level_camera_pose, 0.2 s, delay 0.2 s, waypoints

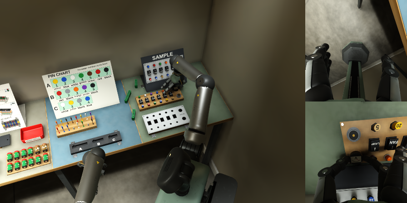R 158 1490 1216, -3 100 -1, -95 -3 -31, 30, tips 0 -25 144, 23 96 135, 0 23 146, -23 96 135. L -286 1438 557, 0 100 0, 38 0 92, 126, tips 0 76 145, 23 -74 147, 0 -74 147, -23 -74 147. Base. Camera 2385, 0 80 59, 100 0 0
R539872554497600499405497469030t500500500i500500500m500500500r500500500 L428860389500600500538500592126t500500500i500500500m500500500r500500500 B500500500

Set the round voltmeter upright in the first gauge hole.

R540866553496600498405496469016t500515495i500494505m500477491r500494505
